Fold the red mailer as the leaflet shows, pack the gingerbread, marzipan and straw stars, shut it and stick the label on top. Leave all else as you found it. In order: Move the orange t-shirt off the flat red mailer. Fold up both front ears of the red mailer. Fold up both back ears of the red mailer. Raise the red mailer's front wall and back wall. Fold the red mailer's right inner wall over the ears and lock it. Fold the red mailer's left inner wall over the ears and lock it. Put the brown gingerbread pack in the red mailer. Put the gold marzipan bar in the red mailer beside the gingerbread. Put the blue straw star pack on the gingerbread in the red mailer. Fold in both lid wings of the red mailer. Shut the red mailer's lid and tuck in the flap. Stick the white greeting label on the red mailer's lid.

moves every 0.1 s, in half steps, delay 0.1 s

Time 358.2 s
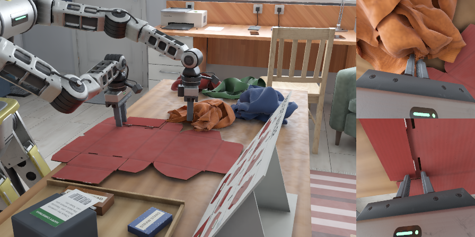C520 R446629590505600507471509405029e422580517 L505627595498600500499500400007e442546615

R489524498e498502499 L466494501499510497500e494462546
R494516498 L474494500
R498504499498500506505 L487494498
R504488501502504504500 L495494497
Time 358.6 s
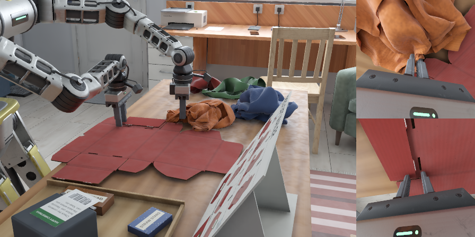C520 R445629590504600507471508405029e422579517 L499625594500600500494500400007e441539625

R508472503509510501500 L495492497
R508462503514508497500 L495492497
R506460506518502495500 L498494496
R503458509520500494500 L498496499
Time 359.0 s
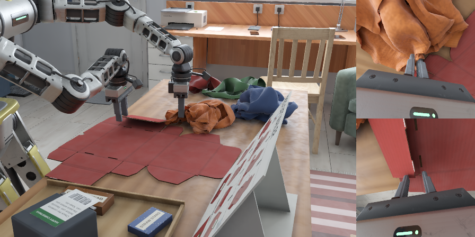C520 R446623590505599513467514407034e423579515 L498624594500600500494500400007e441538626

R502458511522500493500 L500498500
R504458512522500493500
R506458513522500493500
R504460512522500493500
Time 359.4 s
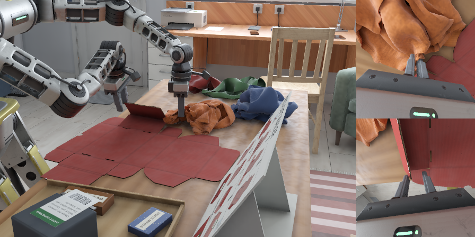C520 R447614592510595529468530410034e424580510 L498623594500600500494500400007e441537626

R503460509519500493500
R500456500516500494500e506498476
R497452493516500494500
R498468492
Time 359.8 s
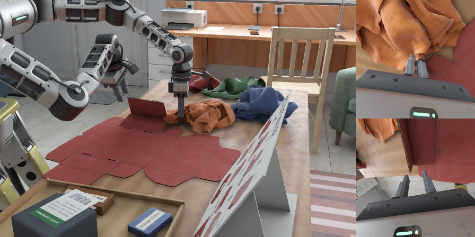C520 R448604593515590541470544415034e425581505 L498623594500600500494500400007e441537626

R499490497503500499500
R500500500
hold
R503500499
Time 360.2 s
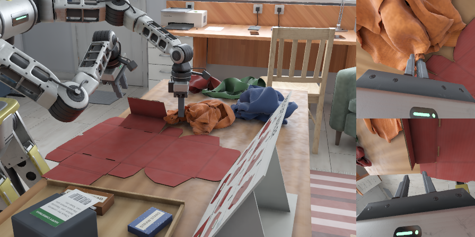C520 R447601593516588544470547417034e425581503 L498623594500600500494500400007e441537626

R520502499496504502500
R539502499489508505497
R547502497487510506500
R545508501488510504495
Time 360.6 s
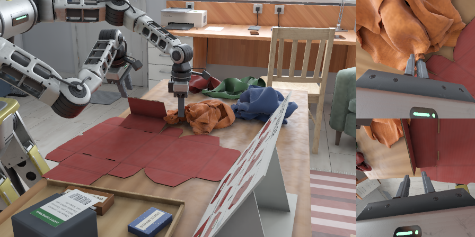C520 R453602592515591539466542416031e426579505 L498623594500600500494500400007e441537626

R534540510492506502500
R522570524497502501495
R512570525
R507552519501500498495
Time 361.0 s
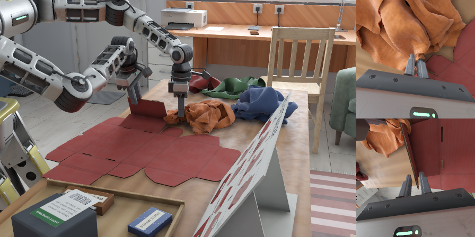C520 R459612595515593534462537415021e426577511 L498623594500600500494500400007e441537626

R505540515
R504536512
R504524508
hold
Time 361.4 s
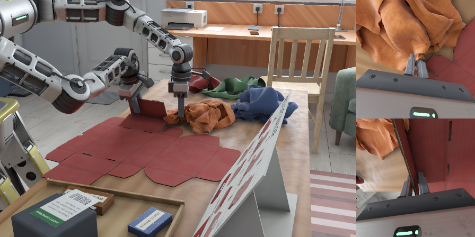C520 R461620598515593534462537415016e424579514 L498623594500600500494500400007e441537626

hold
R498498499500500500484
R500500500
hold
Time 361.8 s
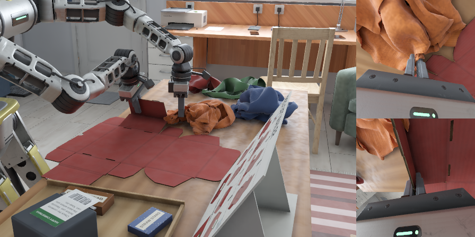C520 R461620599516593534462537415002e424579514 L498623594500600500494500400007e441537626

R500500500
hold
hold
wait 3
R500502500511500495500
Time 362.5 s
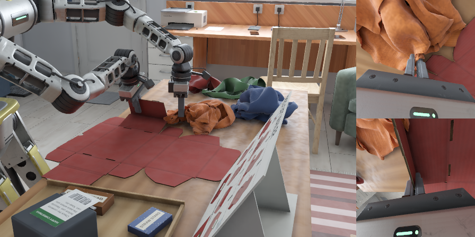C520 R461620599516593534462537415003e424579514 L498623594500600500494500400007e441537626

R499504497520500492500e491526458
R498504496527502489500
R498504496527502489500
R499504497527500489500
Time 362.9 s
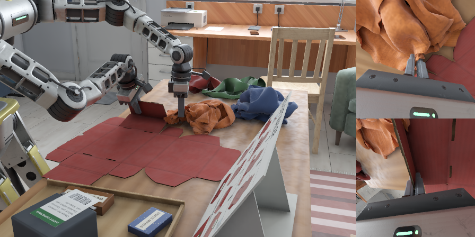C520 R461621598521587545465550421003e422583507 L498623594500600500494500400007e441537626

R499504497524500489500
R498504499514500493500
hold
R500500500
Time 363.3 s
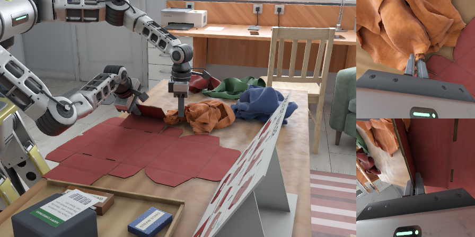C520 R460621598527577559469564430003e417589500 L498623594500600500494500400007e441537626

hold
L501500498500502500500
L501500496500504500500
L501502491500506500500
L503502488500508500500
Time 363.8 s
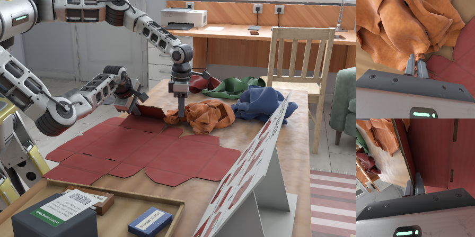C520 R460621598527576559469564430003e417589500 L498623593500600500493500400007e441537626

L503502488500510500500
L500504488500510500500
L502504489500508500500
L502502489500508500500
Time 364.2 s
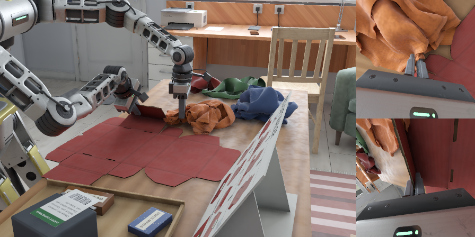C520 R460621598527577559469564430003e417589500 L498624591500600500486500401007e442538624

L502502489500508500500
L503502488500508500500
L503502488500508500500
L502502489500508500500
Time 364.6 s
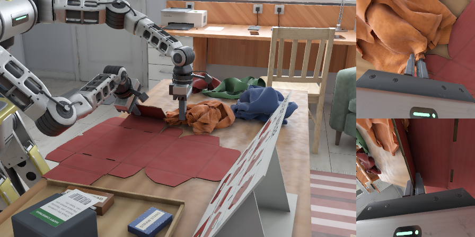C520 R460621598527577559469564430003e417589500 L499624588500600500481500402007e442539621

L502502489500510500500
L503502488500510500500
L503502488500508500500
L505502492499504497500
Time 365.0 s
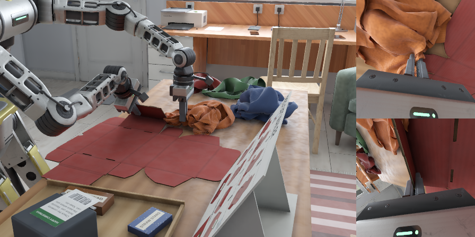C520 R460621598527577559469564430003e417589500 L500625586500600500474500403007e442540619

L509502494
L511500495499502497500
L511500495499502497500
L512500496498502496500
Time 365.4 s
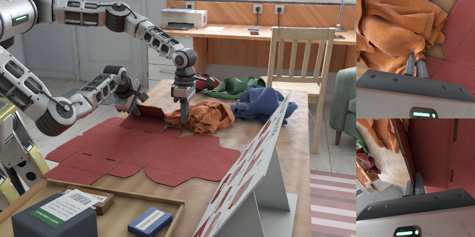C520 R460621598527577559469564430003e417589500 L501625585501600500472500404007e443541617

L512500496
L512498496498500496500
L511498495
L512500496499502497500
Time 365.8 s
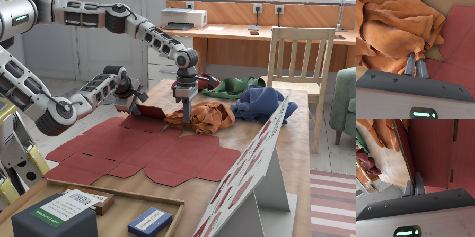C520 R460621598527577558469564430003e417589500 L503625584503600498471499404007e443542616

L513500494498502496500
L513500494
L514498497499500494500
L515498495
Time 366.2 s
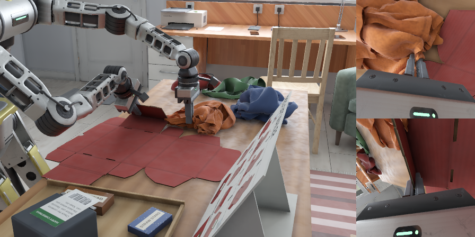C520 R461621597527576558469564430003e417589500 L505625583505600497471499404007e443543614

L518496495499502494500
L516498494
L518496495497500493500
L520496494497500493500
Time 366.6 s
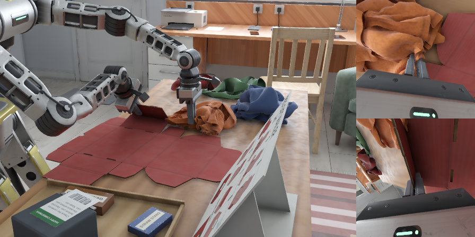C520 R461621597528576558469565430003e417589500 L507625582506600497470499405007e443544613

L520496494
L522496493497502493500
L522496493498502492500
L523494494498500492500
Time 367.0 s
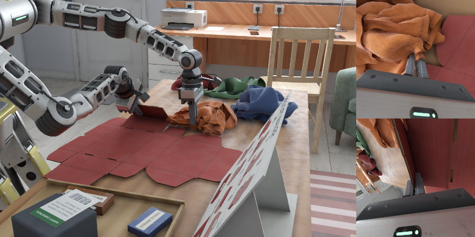C520 R462621597529576558469565430003e418589499 L509626581507600496469498405007e443546611

L524494492497500491500
L526494493497500491500
L526492493497500491500
L524492492
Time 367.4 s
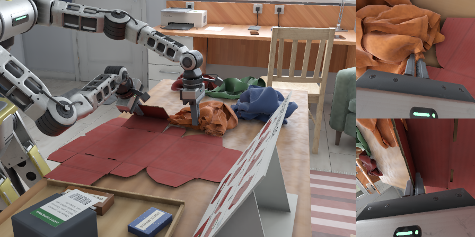C520 R463621597530576558469565430003e418589499 L511626580509599495469498405007e443547609

hold
L519494496498500492500
hold
hold
R476504511507496504500
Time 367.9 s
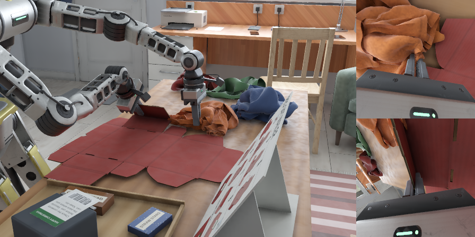C520 R463621596530576558470565430003e418589499 L511626580509599495469498405007e443547607

R476504508513496502500
R476504508517496499500
R476504508517498499500
R476506508517498499500 L517492497
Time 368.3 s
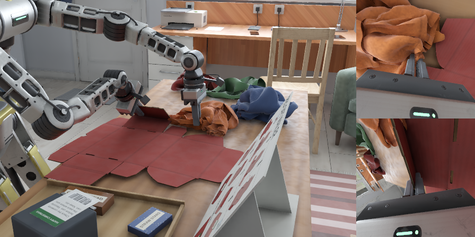C520 R463622596531571563472570435003e416591496 L511626580509599495469498405007e443548607

R474506507517496499500
R474506507518496498500e480514480
R474506507518498498500
R476506508517498497500
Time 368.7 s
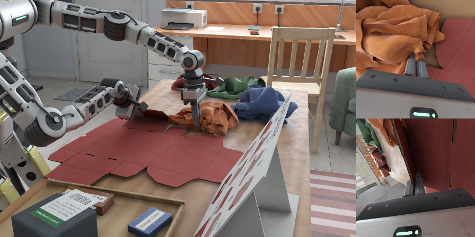C520 R463622596535561571476579444003e412594492 L511626580509599495469498405007e443547608

R476508508517496497500
R475508510518496498500
R474508507518496498500
R473506509513496499500
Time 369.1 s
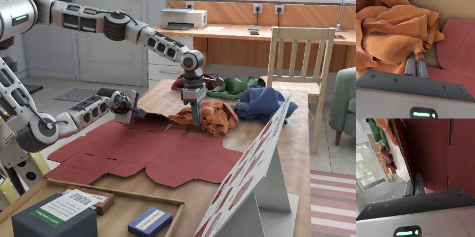C520 R463623595538550578481587454003e408596489 L511626580509599495469498405007e443547608

R469506511
R467506514
R464506515501496506500
R463504516
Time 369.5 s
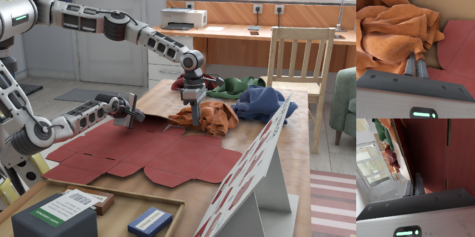C520 R462623595540545580483589458003e406598488 L511626580509599495469498405007e443547608

R463504516
R463506516
R460506517
R459504519
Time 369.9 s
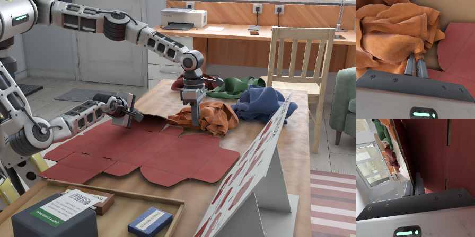C520 R461623596540545580483589458003e404599488 L511626580509600495469498405007e443547608

R459504519
hold
R463504516
hold
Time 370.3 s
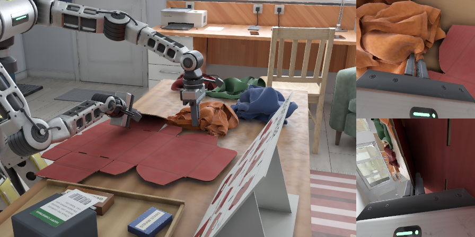C520 R460623597540545580483589458003e403599489 L510626580508600495468498405007e443547608

hold
hold
hold
hold
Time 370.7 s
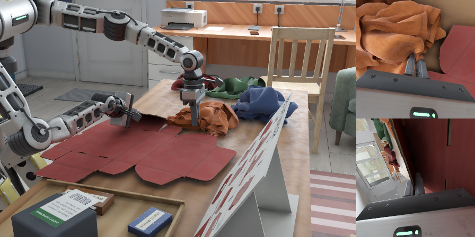C520 R459623597540545580483589458003e403599489 L510626580508600495468498405007e443547608

hold
hold
hold
hold
hold
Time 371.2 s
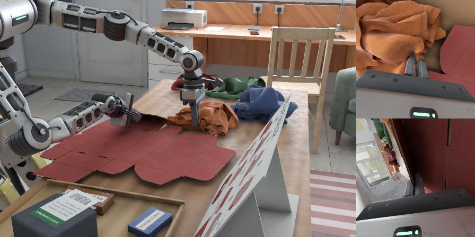C520 R459623597540545580483589458003e404599489 L510626580508600495468498405007e443547608

hold
hold
hold
hold
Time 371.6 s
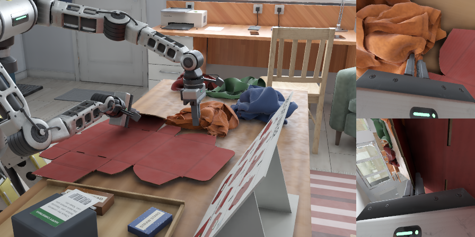C520 R459623597539545580483589458003e403599489 L511626580509599495469498405008e443547608

hold
hold
hold
hold
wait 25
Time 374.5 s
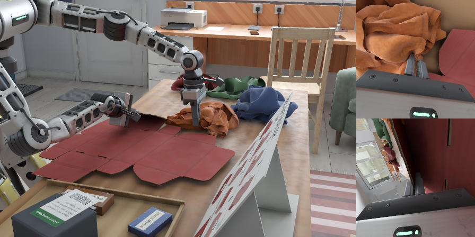C520 R458623597539545580483589458003e403599489 L511626580509599495469498405008e443547608

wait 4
R471504512
hold
R468504512
R468504512
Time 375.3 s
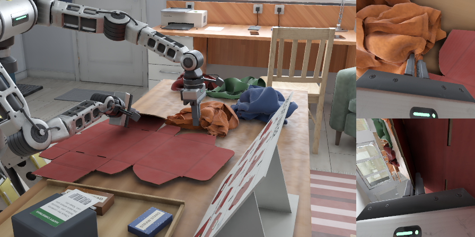C520 R458623597539545580483589458003e403599489 L511626580509599495469498405008e443547608

R468504512
R467504514
R465504513
R465504513
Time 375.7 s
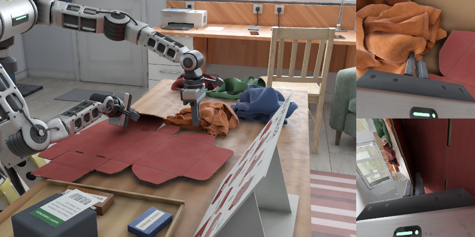C520 R458623597540545580483589458003e402600489 L511626580509599495469498405008e443547608

hold
hold
R468504512
hold
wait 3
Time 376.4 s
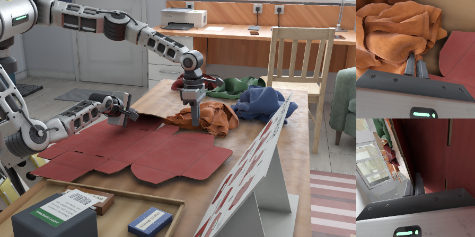C520 R457623598540545580483589458003e402600490 L511626580508600495469498405008e443547608

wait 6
R467504514
R465504513
R464504515
R464504515
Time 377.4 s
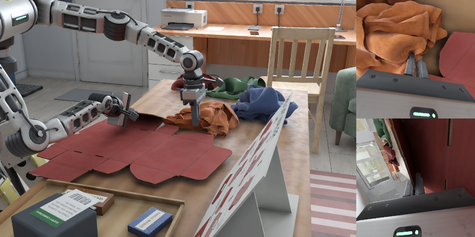C520 R457623598540545580483589458003e402600490 L511626580508600495468498405008e443547608

R464504515
R465504513
R464504515
R462504514
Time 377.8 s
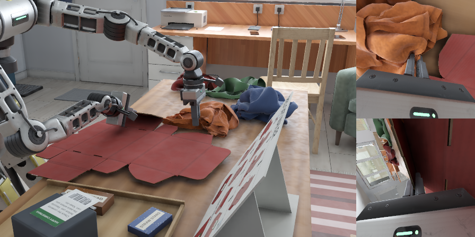C520 R456623598540545580483589458003e401600490 L511626580509600495469498405008e443547608

hold
hold
hold
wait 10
Re505498496
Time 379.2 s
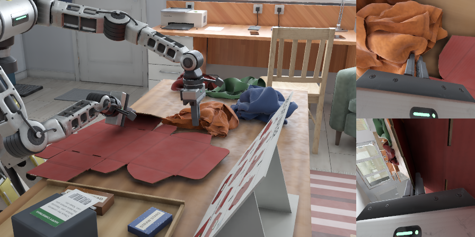C520 R455623598540545580483589458003e400601490 L511626580509600495469498405008e443547608

Re522488488
Re532480485
Re535478487
R471504512e537476488
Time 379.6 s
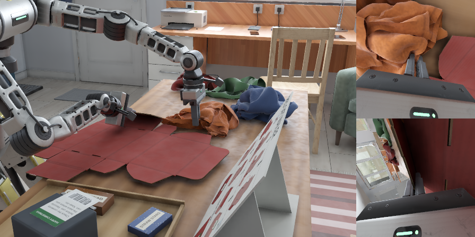C520 R455623598540545580483589458003e405598488 L511626580509600495469498405008e443547608

R470504514497496508500e538474496
R471500515485496516500
R470498516474496521500
R469498518470494524500
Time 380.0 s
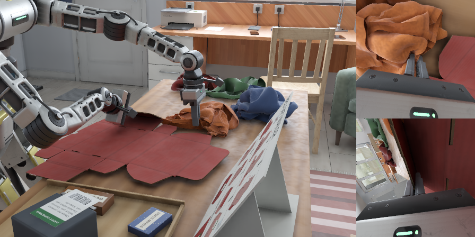C520 R456623599538553576478585451003e415591487 L511626580509599495469498405008e443547608

R469500518469494525500
R469498518469496525500
R469498518469496525500
R469500518468496527500
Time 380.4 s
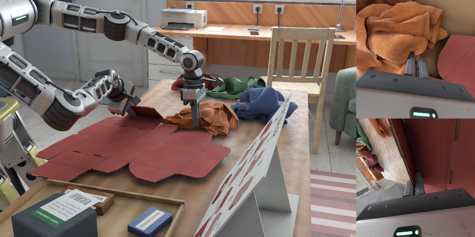C520 R456622600530574561468567433003e424583494 L511626580509599495469498405008e443547608

R469500518468498527500
R471500519470498528500e515460568
R471500519470498528500
R471500519471498526500
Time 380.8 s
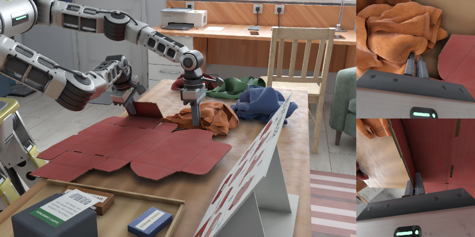C520 R456622601518590540460544419003e429574507 L511626580509599495469498405008e443547608

R472500520471500526500
R472498520474500526500
R472498517482500520500
R471498515494500513500
